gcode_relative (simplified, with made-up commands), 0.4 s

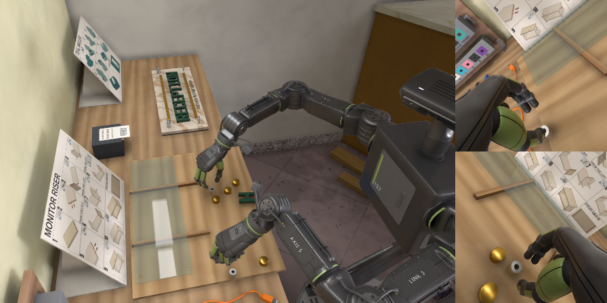R 554 -300 56, 0 1 -100, 94 34 0, 32, tips 15 23 125, 23 71 126, 7 71 125, -10 40 66, -21 39 60. L 557 25 90, 0 0 -100, -100 0 0, 32, tips 15 -23 125, 24 -71 126, 7 -70 126, -10 -40 66, -21 -39 59. Base. Camera 698 617 984, -16 -74 -65, -98 20 1

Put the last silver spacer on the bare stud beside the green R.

T1 G91 G1 X-2.7 Y11.1 Z-15.1 A-0.4 B0.0 C0.0 S32.3
T2 G91 G1 X0.0 Y0.0 Z0.0 A0.0 B0.0 C0.0 S32.1
